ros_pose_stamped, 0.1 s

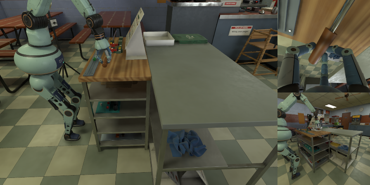R 484 -224 912, 17 -2 -98, 98 -2 17, 26, tips 0 -33 147, 12 10 144, -12 10 144. Base. Camera 664 -1225 1332, 3 83 -56, 100 -4 0
pose: {position: {x: 0.4843, y: -0.2244, z: 0.9122}, orientation: {x: 0.712, y: 0.697, z: 0.056, w: 0.068}}
gripper: {position: 0.0264}
thumb: {thumb_x: 0.0000, thumb_y: -0.0326, thumb_z: 0.1466}
index: {index_x: 0.0117, index_y: 0.0101, index_z: 0.1439}
middle: {middle_x: -0.0116, middle_y: 0.0103, middle_z: 0.1441}
base: {forward: 0.0000, left: 0.0000, turn_left: 0.000}

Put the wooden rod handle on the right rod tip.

pose: {position: {x: 0.4842, y: -0.2244, z: 0.9123}, orientation: {x: 0.712, y: 0.697, z: 0.056, w: 0.068}}
gripper: {position: 0.0313}
thumb: {thumb_x: 0.0000, thumb_y: -0.0358, thumb_z: 0.1467}
index: {index_x: 0.0148, index_y: 0.0122, index_z: 0.1439}
middle: {middle_x: -0.0146, middle_y: 0.0125, middle_z: 0.1441}
